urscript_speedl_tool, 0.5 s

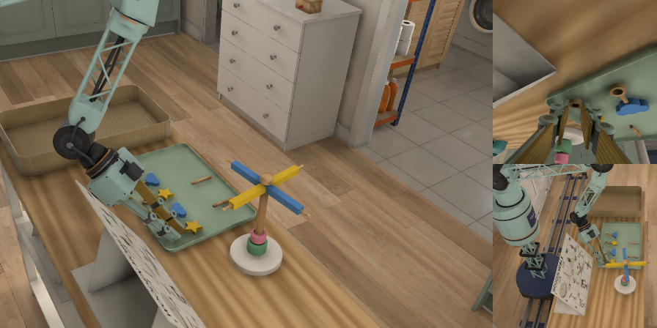R -115 913 961, 69 71 -11, 15 0 99, 23. Camera 946, 5 58 81, 100 -9 0

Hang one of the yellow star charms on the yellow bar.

speedl(in_tool([-0.057, -0.014, -0.044, 0.03, 0.02, 0.05]), a=5)
rq_move(234)
